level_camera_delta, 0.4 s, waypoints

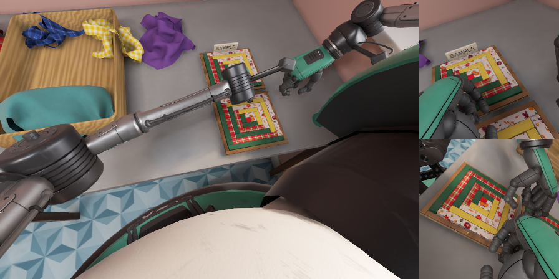R 283 431 341, 11 99 -10, -98 9 -15, 9, tips 17 30 107, 17 65 108, 6 43 74, -10 40 66, -21 39 59. L 145 445 353, 41 91 6, 19 -2 -98, 9, tips 17 -30 106, 17 -65 108, 6 -43 74, -10 -41 66, -22 -39 59. Base. Head -27 61. Camera 492, 5 92 39, 100 -6 0

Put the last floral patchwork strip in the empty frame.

R500500500500500500501t500499500i500500500m500500500r500500500l499500500 L450394426500500500499t500500500i500500500m500500500r500500500l500500500 B500500500
